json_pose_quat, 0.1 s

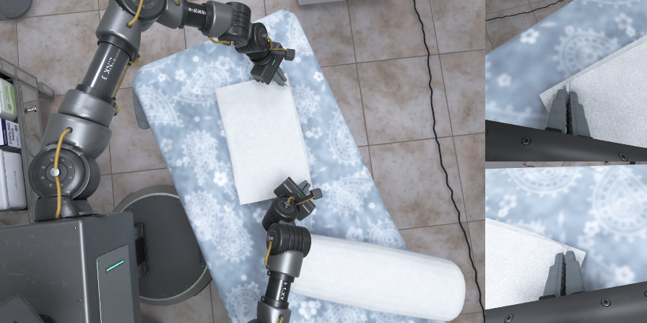R 586 192 807, 49 35 -80, 57 -82 0, 3. L 555 523 807, 45 -32 -84, -57 -82 0, 4. Camera 393 186 1872, 1 9 -100, 99 -11 0
{"right": {"position": [0.586, 0.192, 0.807], "rotation": [0.097, -0.904, -0.285, -0.304], "gripper": 0.003}, "left": {"position": [0.555, 0.523, 0.807], "rotation": [0.087, 0.914, -0.288, 0.272], "gripper": 0.004}}

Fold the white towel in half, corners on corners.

{"right": {"position": [0.587, 0.191, 0.808], "gripper": 0.043}, "left": {"position": [0.556, 0.523, 0.808], "gripper": 0.044}}
